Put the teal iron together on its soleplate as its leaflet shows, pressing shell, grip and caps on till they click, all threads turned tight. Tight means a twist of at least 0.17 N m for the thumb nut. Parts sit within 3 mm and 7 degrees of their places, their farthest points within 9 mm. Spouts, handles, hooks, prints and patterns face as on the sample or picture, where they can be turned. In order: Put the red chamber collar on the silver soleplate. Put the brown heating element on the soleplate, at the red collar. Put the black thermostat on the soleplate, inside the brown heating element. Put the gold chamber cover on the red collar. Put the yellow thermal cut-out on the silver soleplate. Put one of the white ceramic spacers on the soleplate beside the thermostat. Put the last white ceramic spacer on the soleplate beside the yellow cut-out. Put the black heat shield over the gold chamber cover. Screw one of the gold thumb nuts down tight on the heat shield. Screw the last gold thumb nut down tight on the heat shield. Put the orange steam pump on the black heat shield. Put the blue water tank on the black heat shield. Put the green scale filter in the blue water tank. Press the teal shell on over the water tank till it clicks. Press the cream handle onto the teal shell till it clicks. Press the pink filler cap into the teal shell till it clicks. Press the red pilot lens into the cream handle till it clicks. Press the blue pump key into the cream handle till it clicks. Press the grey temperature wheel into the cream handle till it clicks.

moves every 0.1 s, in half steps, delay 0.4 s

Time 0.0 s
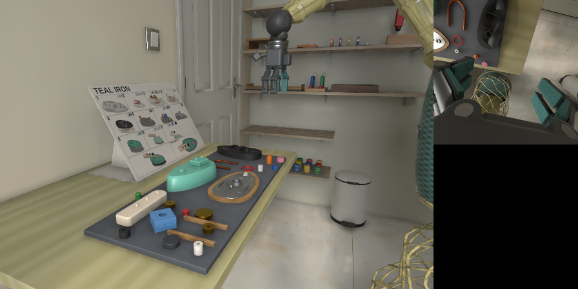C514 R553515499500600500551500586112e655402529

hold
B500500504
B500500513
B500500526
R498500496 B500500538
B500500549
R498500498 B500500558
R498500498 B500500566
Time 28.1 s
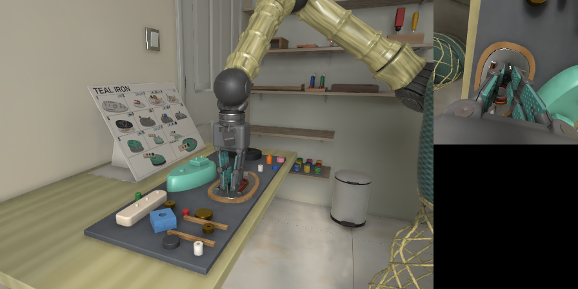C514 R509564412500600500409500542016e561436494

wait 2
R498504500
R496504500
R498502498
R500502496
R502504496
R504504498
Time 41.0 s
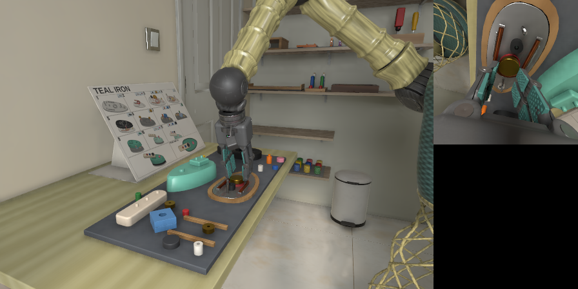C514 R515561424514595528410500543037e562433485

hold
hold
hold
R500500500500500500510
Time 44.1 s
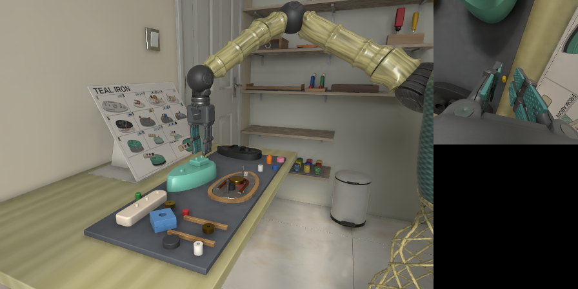C514 R487560476500600499410500543026e574446537

R500498498
R500498496
hold
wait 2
R500506502
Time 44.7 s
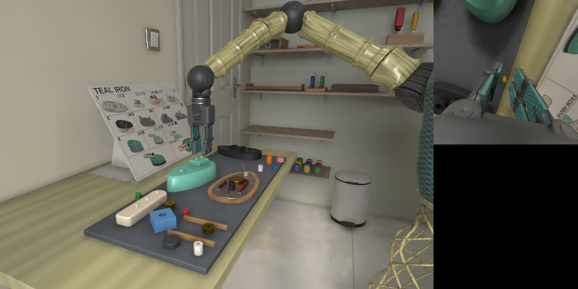C514 R487560476500600500410500543026e574446537

R498512504
R498518504
R500518502
R502514500e496510504
R500508498
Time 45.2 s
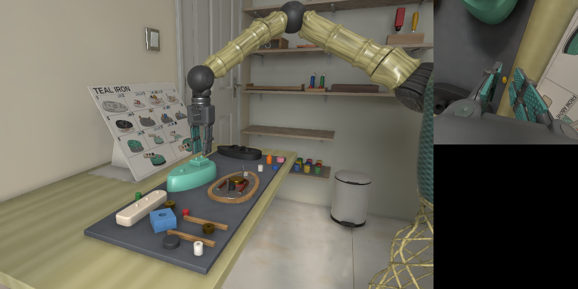C514 R487561475500600500410500543026e573446537

hold
hold
R502500500500498500482
hold
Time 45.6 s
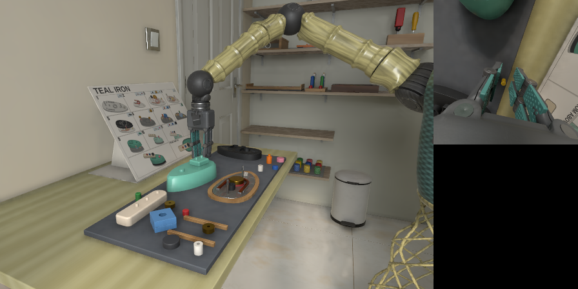C514 R487564476500600500410500543026e572448537

hold
hold
R500498498
hold
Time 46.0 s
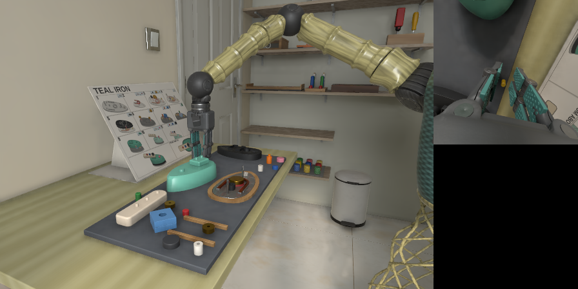C514 R487565476500600500409500542025e572448537

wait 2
R502488498
R505474492
R519460474
R535456453
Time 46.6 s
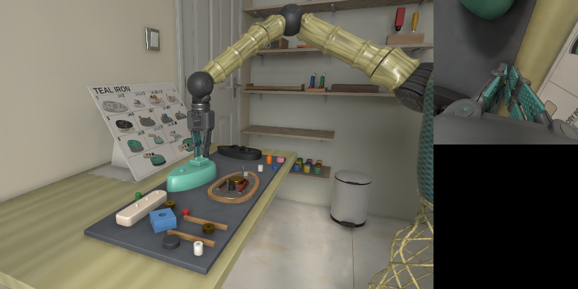C514 R487565476500600500409500542009e572448537

R549462434e512466481
R558470423e509466475
R560476418e505466466
R561478416e504466462
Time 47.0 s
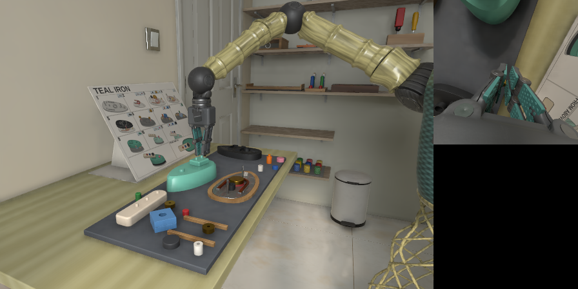C514 R489560474500600499409500542009e574445537

R563482416e502468460
R561486416e500468456
R560500420e493476451
R555518427e487484452
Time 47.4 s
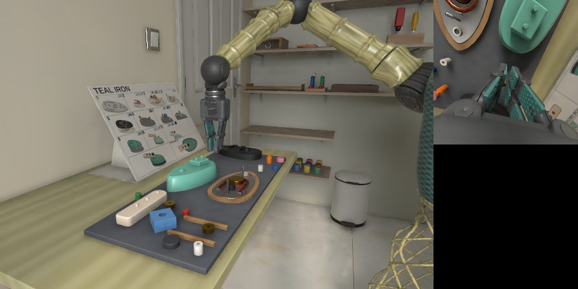C514 R501553458500600500409500542009e576437531

R535536451e482500462
R516544476e478512476
R505536492e483514488
R500520498e490508495
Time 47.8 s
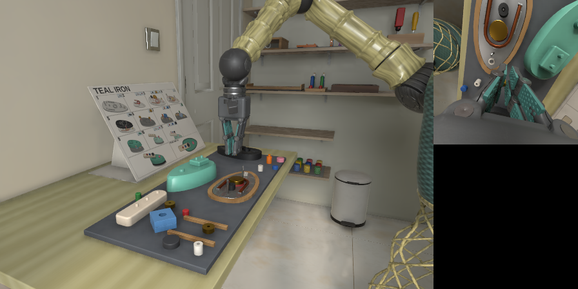C514 R514551440500600500409500542009e576430521

R500508500500502500500e496504500
Re498502502
R500500500500500500500
hold
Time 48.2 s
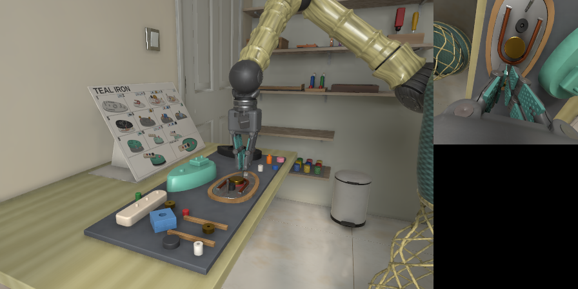C514 R519558433500600500409500542009e572431514

R502500500
R500502502
R500504502
R500506502
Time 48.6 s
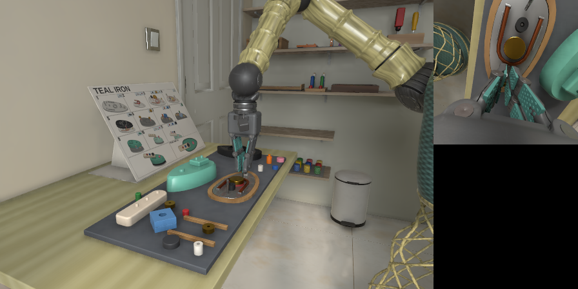C514 R519560433500600500409500542009e571431514

R500510500
R500512498
R500512498
R500510500
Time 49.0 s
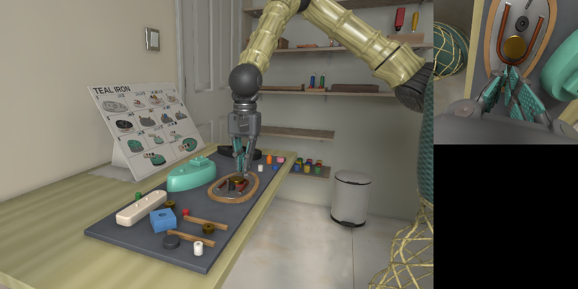C514 R519560433500600500409500542009e571431514

hold
R500500500
hold
hold
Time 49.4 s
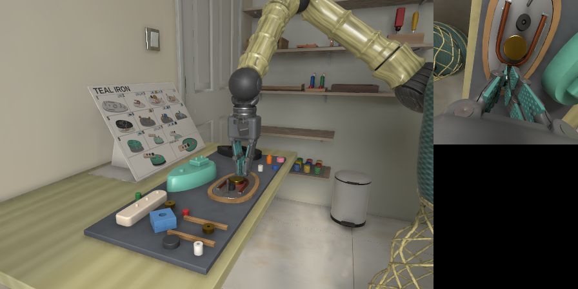C514 R519563433500600500409500542009e570432513

hold
hold
hold
R500500500500500500505
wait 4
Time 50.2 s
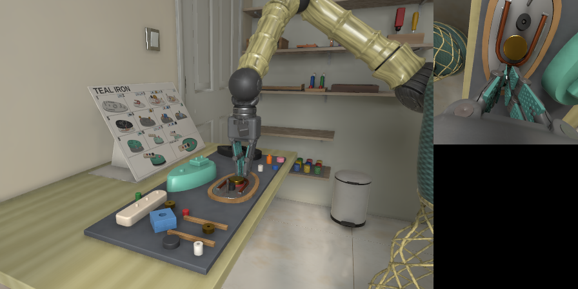C514 R519563433500600500409500542009e570432513

hold
R502488500
R504474500
R511456509
R522450522500500500515
R542470544e543482550
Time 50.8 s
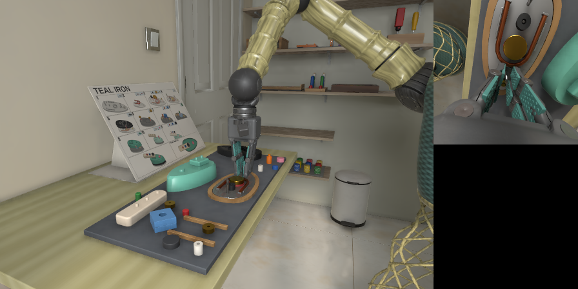C514 R519563433500600500409500542014e570432513

R559498558e542490558
R551520551e530498545
R535528536e514504525
R519526516e501506508
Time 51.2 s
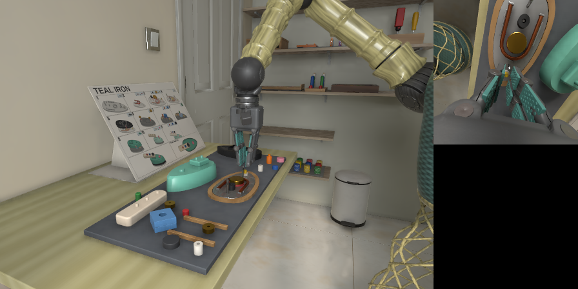C514 R522555436500600500409500542016e576428517

R506516505
R502508500
hold
hold
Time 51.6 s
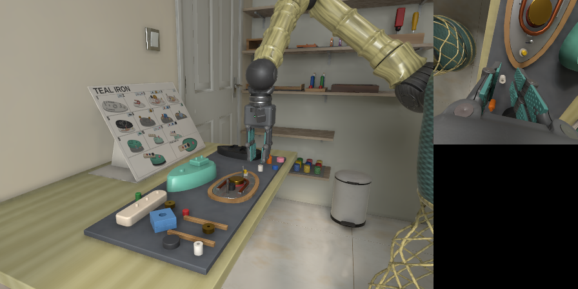C514 R532557446500600499409500542029e582427527

hold
R500506500
R498512500
R498518500
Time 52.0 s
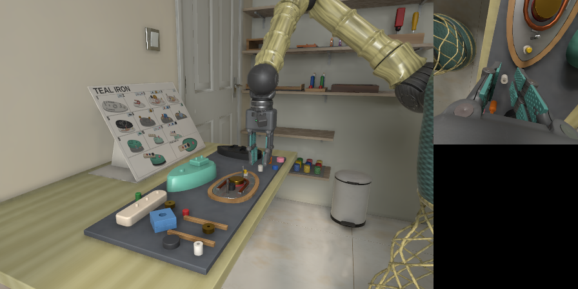C514 R533560447500600500409500542029e582428527

R500520500
R500516500
R500510500
hold
hold
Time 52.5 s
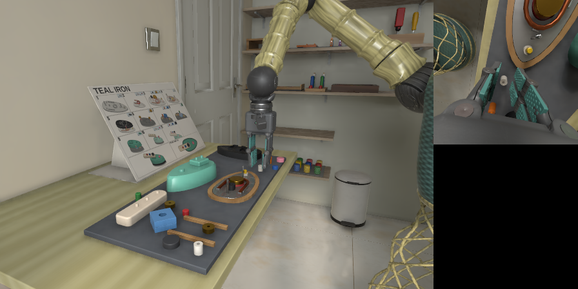C514 R533562447500600500409500542029e581428526

R500498500500500500482
hold
hold
hold
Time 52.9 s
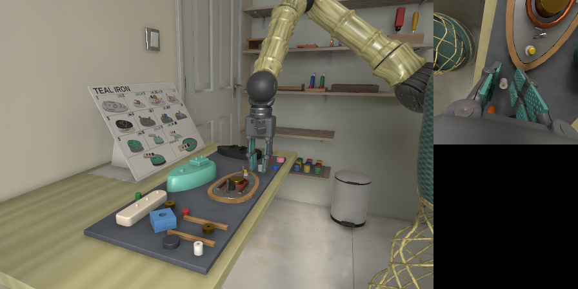C514 R533565447500600500409500542029e579429525

hold
R500500500500500500496
R500500500500500500505
hold
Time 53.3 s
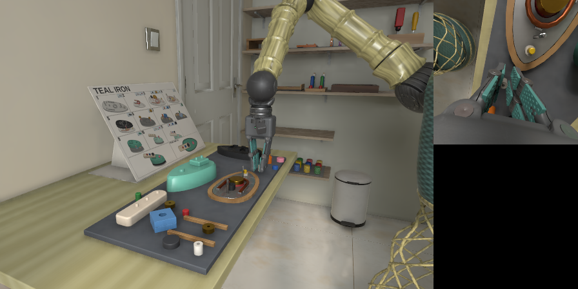C514 R532565447500600500409500542014e579429525

hold
R500488498
R498474496e511494507
R493454485e514488503
R485444470e509484491
R469448447e491488467
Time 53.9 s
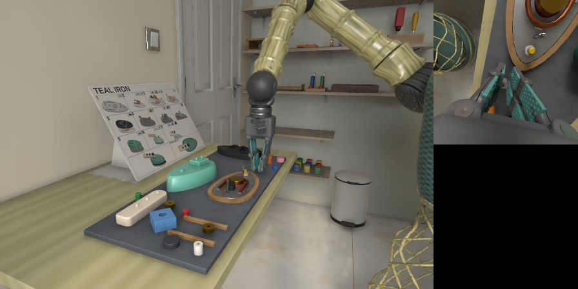C514 R532565447500600500409500542014e579429525

R457460427e473494447
R450476419e463500432
R448488414e457508427
R448492412e457512427
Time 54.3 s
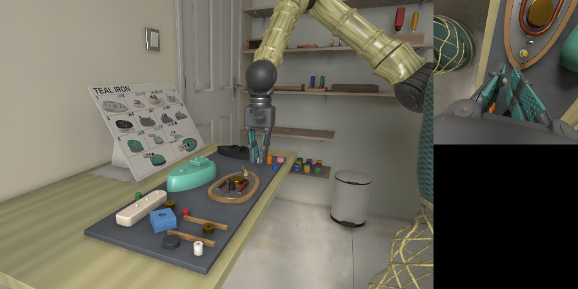C514 R531556444500600500409500542014e582427525

R448492414e459514428
R450496417e461518428
R452502421e465520430
R462510436e469520443
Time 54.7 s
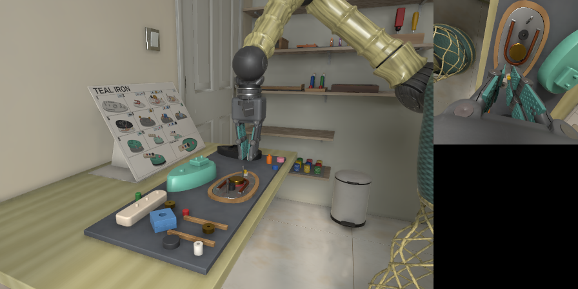C514 R522550429501600500409500542014e574427511

R474516457e476520459
R486516479
R495512491
R500506498
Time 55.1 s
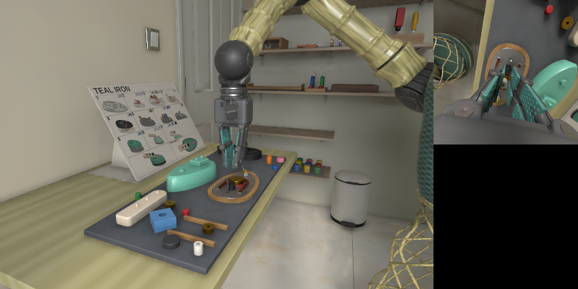C514 R509549409501600500409501542014e565430495

hold
hold
hold
R500500500
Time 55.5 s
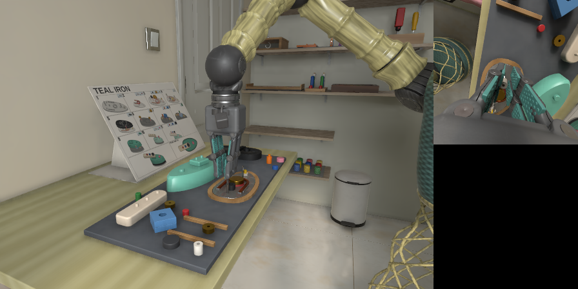C514 R505552403500600500409500543014e562434489

hold
R500500502
hold
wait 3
R500502500
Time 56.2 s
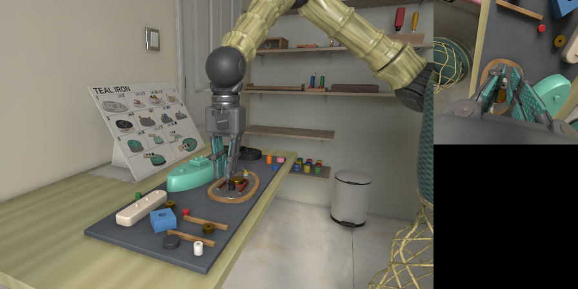C514 R505552403500600500409500542014e561434489

R498504500
R498508500
R500510500
R500512500
R500512500
R500510500
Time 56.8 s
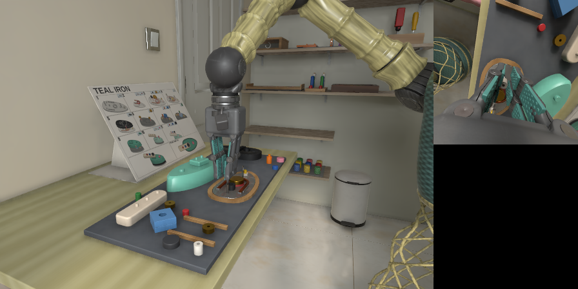C514 R505553403500600500409500542014e561434489

R502510500
R502510500
R500512500
R500512498
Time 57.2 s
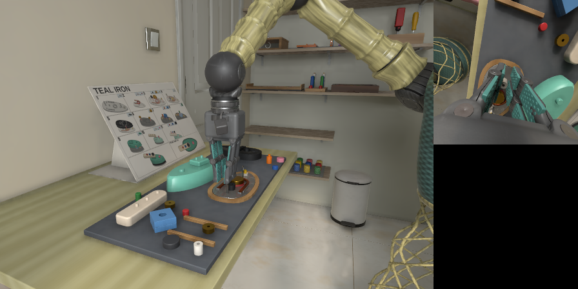C514 R505555403500600500409500542014e560435488

R500500500
hold
hold
hold
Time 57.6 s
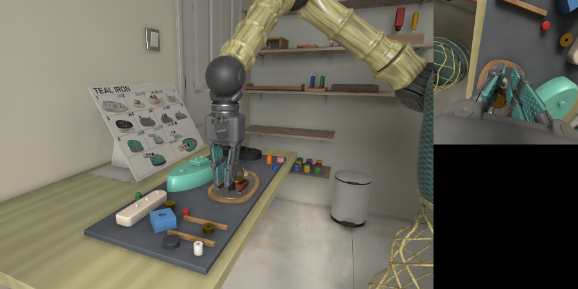C514 R505557403500600500409500542014e560435488

hold
hold
R500502500
R500504502
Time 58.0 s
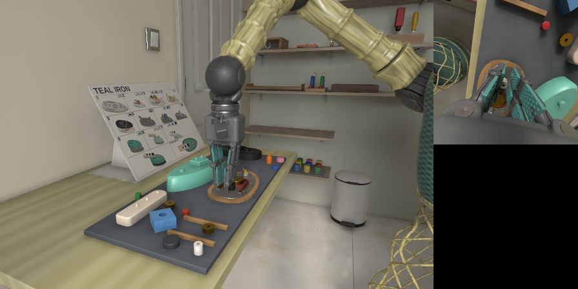C514 R505557403500600500409500542014e560435488

hold
R498504500
hold
R496504498
R498504496
R502504496
R504504498
hold
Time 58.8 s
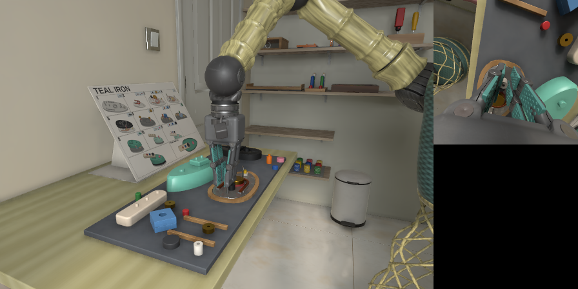C514 R505557403501600500410501543014e560436488

R500498502
hold
R498498500
hold
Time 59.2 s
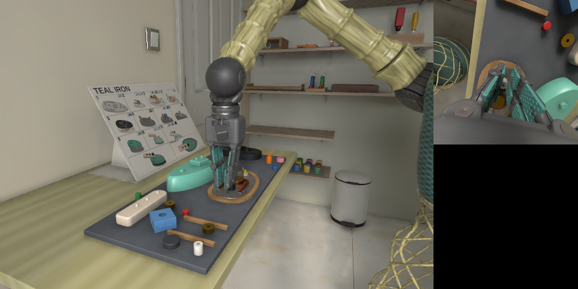C514 R505558403500600500409500542014e560435487

hold
hold
R500502500
R500508500
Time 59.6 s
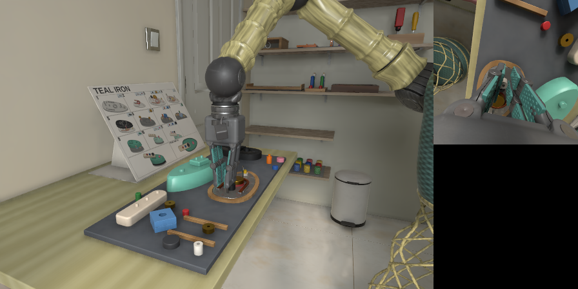C514 R505558403500600500409500542014e560435487

R500512500
R500512500
R500510500
R502510498
R502512498
R500512500
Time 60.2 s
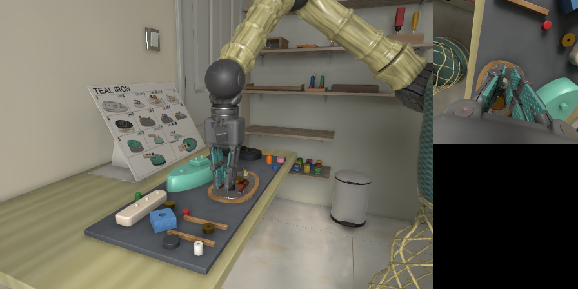C514 R505559403500600500409500542014e559436487

R500510500
R500508500
hold
hold
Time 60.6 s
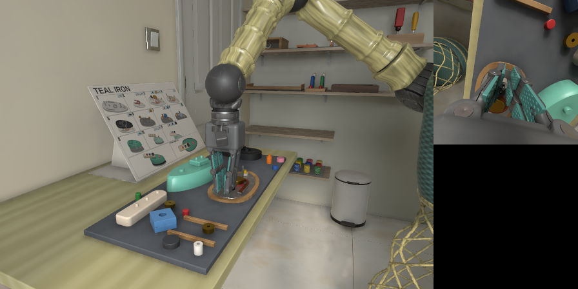C514 R505562403500600500409500542014e559437486

R500504500500500500510
R500504500500500500505
hold
hold
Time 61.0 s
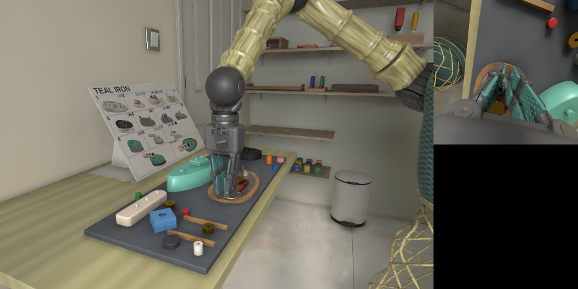C514 R505563403500600500409500542014e558437486

hold
hold
R500488498
R499476492500500500510
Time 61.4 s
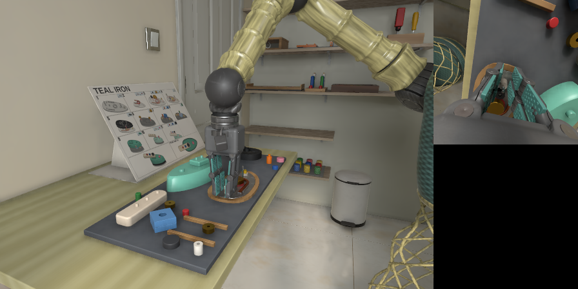C514 R505564403500600500409500543019e558438485

R493474467e500498484
R488478439e490508461
R480484414e486514436
R478488401e484518422
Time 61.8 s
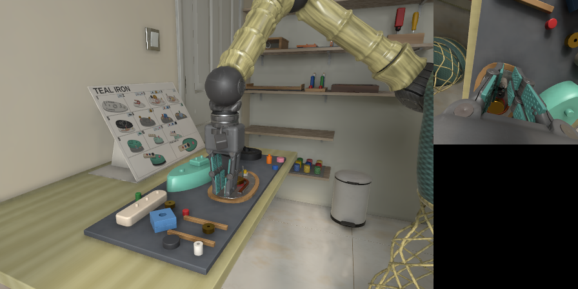C514 R505562403500600500409500542020e559437486

R478490397e484522418
R478492397e486526418
R478496397e488530416
R480500402498498502500e490534421
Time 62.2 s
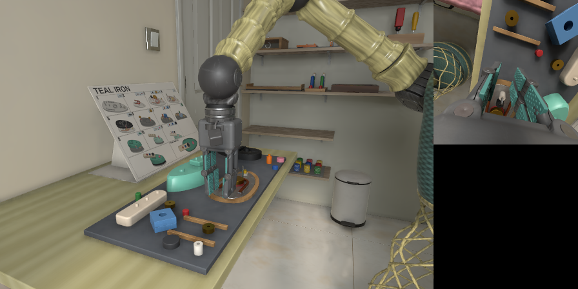C514 R501557388501600500409500543029e557438477

R484508420e493532433
R487516444e493530451
R493516469e495520471
R497514490e497510490
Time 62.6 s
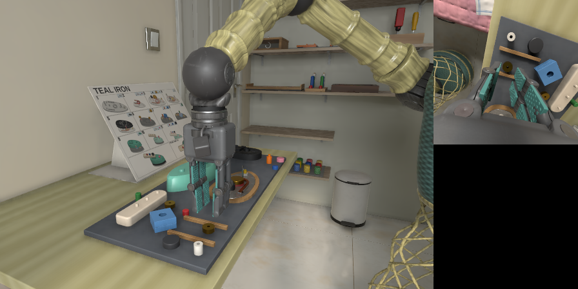C514 R496556366501600500409501542029e553444459

R500506498e498502498
hold
R500500500
hold
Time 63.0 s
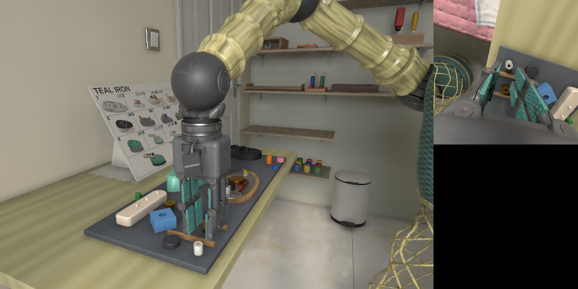C514 R494559355501600500409500542029e552451447

hold
R498506500
R498512500
R498520500
R498522502
R500518502
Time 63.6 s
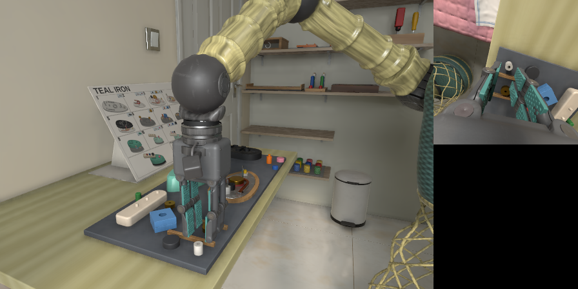C514 R494560355500600500409500542029e552451447

R500510500
hold
hold
R502500500500500500482
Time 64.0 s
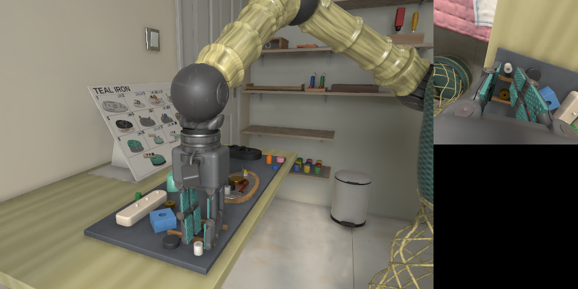C514 R493563355500600500409500542029e551453446

hold
hold
hold
hold
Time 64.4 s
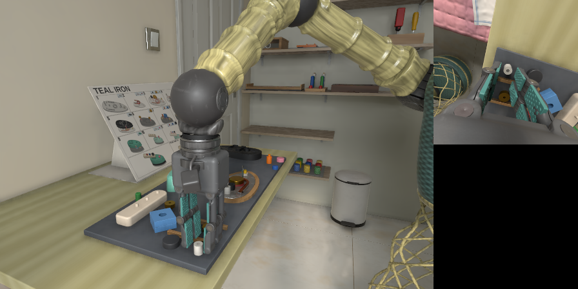C514 R493565355500600500409500542029e551454446

R500498500500500500496
hold
R500500500
hold
R500498500
R502486502
R503474508
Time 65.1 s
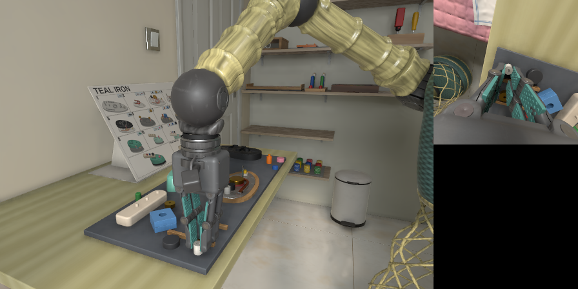C514 R493565355500600500409500542014e551454446

R511464531e509470535
R520460558e512458559
R526466583e517452576
R531476595e518454584
R532484600e519458588
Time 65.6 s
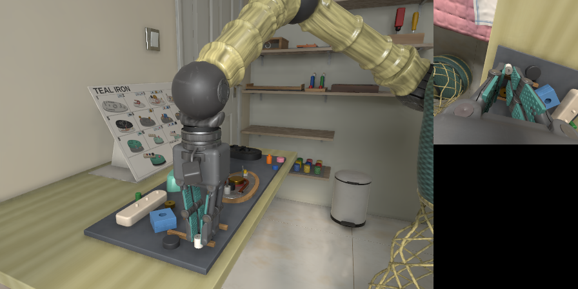C514 R493562356500600500409500542014e551452447

R534488602502502498500e522462587
R534488602e526466587
R534488602e528468587
R534488602e532470588
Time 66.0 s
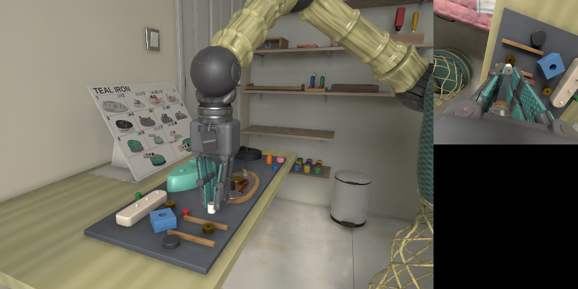C514 R499555372499600499409500542014e555442463

R532488602e534474586
R532488602e538478586
R534488602e540480586
R534490600e540484586
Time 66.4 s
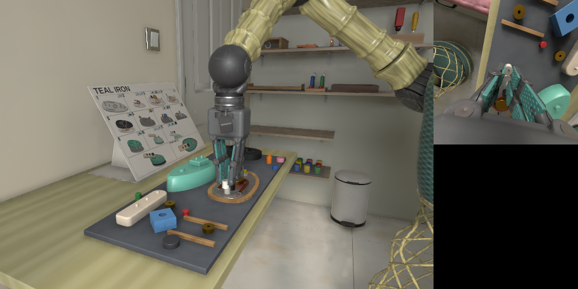C514 R506552394500600499410500543014e561433482

R531494595e540490582
R524506579e532496565
R518514558e520502544
R509516533
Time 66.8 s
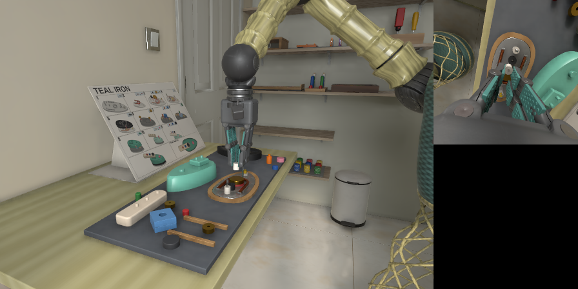C514 R515550419500600499409500542014e569428502

R505514513
hold
R500502500
hold
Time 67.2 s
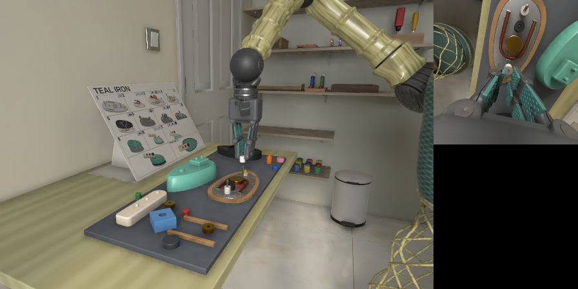C514 R520551434500600499409500543014e576427517

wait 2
R500502498
R500504498
R498508500
R500510500
R500510500
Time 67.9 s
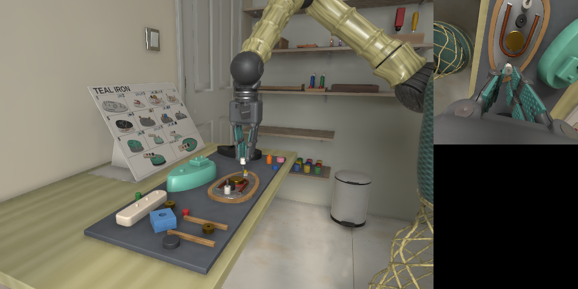C514 R520553436500600500409500542014e576427517

R500510498
R500510498
R500510500
R502510500
